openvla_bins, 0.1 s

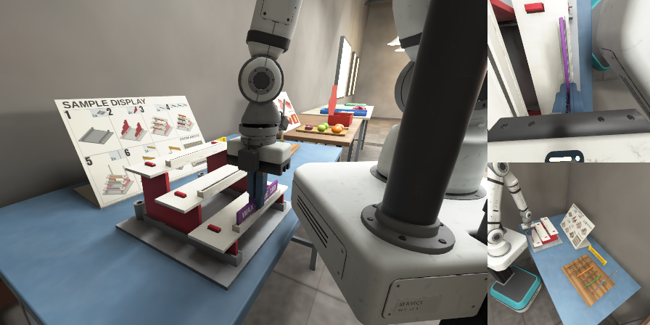R 25 76 438, -1 94 33, 85 18 -49, 4. Base. Camera 1100, 1 -95 -32

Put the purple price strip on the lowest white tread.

128 128 128 128 128 128 32 128 128 128
